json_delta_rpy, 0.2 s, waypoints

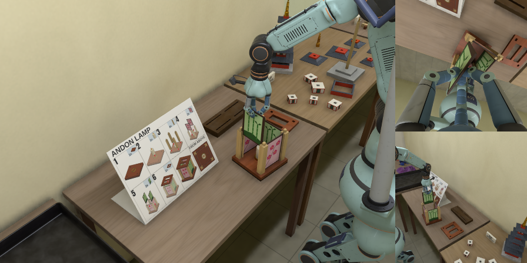R 383 171 275, 0 3 -100, -16 -99 -3, 0, tips 0 -10 146, 6 4 145, -4 4 146. Base. Camera -212 1126 1104, 52 -57 -63, -75 -66 -2

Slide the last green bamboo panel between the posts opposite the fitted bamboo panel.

{"arm": {"position": {"x": 0.0, "y": 0.0, "z": -30.0}, "rotation": {"roll": -0.6, "pitch": 0.1, "yaw": 0.0}, "grip": 0.03, "thumb": {"thumb_x": 0.0, "thumb_y": 14.3, "thumb_z": -7.7}, "index": {"index_x": -16.6, "index_y": -9.9, "index_z": -11.7}, "middle": {"middle_x": 16.4, "middle_y": -10.6, "middle_z": -12.6}}, "base": {"forward": -0.1, "left": -0.1, "turn_left": 0.0}}
